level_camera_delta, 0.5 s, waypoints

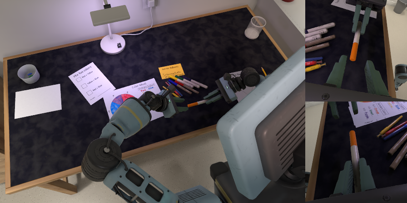R 277 914 482, -78 57 -25, -31 0 95, 13. L 155 882 439, 78 57 25, 31 -1 -95, 35. Camera 970, 2 89 46, 100 -2 0

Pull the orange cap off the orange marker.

R500500501500500500487 L525516510
